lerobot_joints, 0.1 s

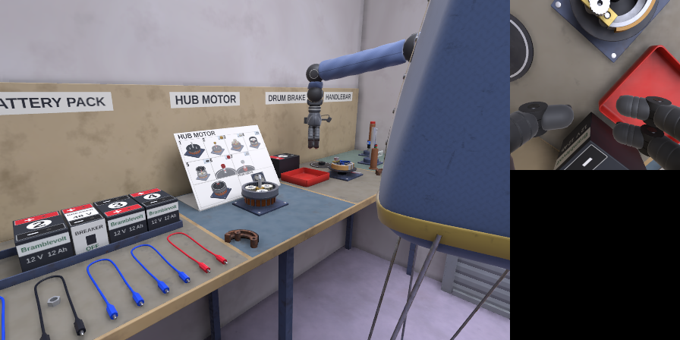R joints 117 76 -127 90 -79 6 -12, 652 -736 137, 0 1 -100, -42 91 1, 40, tips 0 -33 159, 15 30 159, -15 30 159. Torso joints 714. Base. Camera 89 565 386, 56 -79 -25, -82 -58 -2
{"j1.pos": 117.0, "j2.pos": 75.8, "j3.pos": -126.8, "j4.pos": 90.3, "j5.pos": -79.2, "j6.pos": 6.5, "j7.pos": -11.6, "grip.pos": 26, "thumb_x.pos": 0.0, "thumb_y.pos": -33.0, "thumb_z.pos": 159.4, "index_x.pos": 15.2, "index_y.pos": 29.8, "index_z.pos": 159.4, "middle_x.pos": -15.2, "middle_y.pos": 29.6, "middle_z.pos": 159.5, "t1.pos": 713.8, "forward.pos": 0.0, "left.pos": 0.0, "turn_left.pos": 0.0}

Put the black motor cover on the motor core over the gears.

{"j1.pos": 115.0, "j2.pos": 75.2, "j3.pos": -126.5, "j4.pos": 82.8, "j5.pos": -78.3, "j6.pos": 7.1, "j7.pos": -18.2, "grip.pos": 27, "thumb_x.pos": 0.0, "thumb_y.pos": -34.0, "thumb_z.pos": 159.4, "index_x.pos": 15.2, "index_y.pos": 31.8, "index_z.pos": 160.4, "middle_x.pos": -15.2, "middle_y.pos": 31.6, "middle_z.pos": 160.5, "t1.pos": 713.8, "forward.pos": 0.0, "left.pos": 0.1, "turn_left.pos": 0.0}
